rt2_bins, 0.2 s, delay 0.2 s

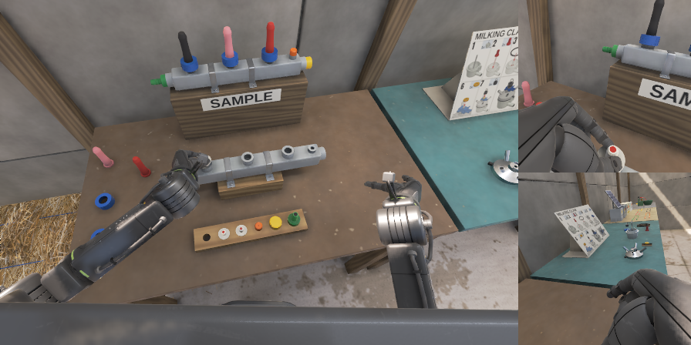R 430 -311 185, 73 16 -67, 21 -98 0, 60, tips 13 -11 103, 13 88 104, 5 37 62, -9 33 55, -18 32 51. L 504 158 169, 58 -45 -68, -61 -80 0, 4, tips 13 -26 104, 13 -48 105, 5 -37 56, -8 -35 50, -18 -34 45. Base. Head 1 58. Camera 121 1 711, 53 1 -85, 1 -100 0

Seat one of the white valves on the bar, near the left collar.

0 128 128 128 128 128 128 66 128 128 128 128 128 128 128 128 128 128 128 128 128 128 128 129 127 122 128 128 128 255 128 128 128 128 128 128 128 128 128 128 128 128 128 128 128 128 128 128 128 128
